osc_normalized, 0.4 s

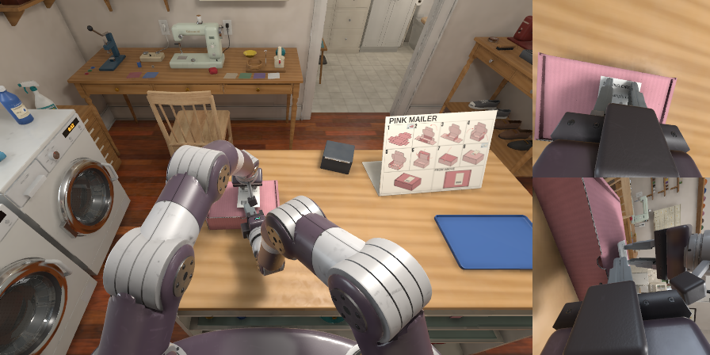R 535 58 951, 93 31 -22, 23 1 97, 0. L 634 62 953, 44 1 -90, 4 -100 1, 30. Base. Head 0 47. Camera 22 0 1652, 68 0 -73, 0 -100 0

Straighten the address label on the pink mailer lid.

[-0.007, 0.001, 0.036, 0.000, -0.028, -0.002, 0.70, 0.000, 0.000, 0.000, 0.000, 0.000, 0.000, 0.36, 0.000, 0.000, 0.000, 0.000, 0.000]
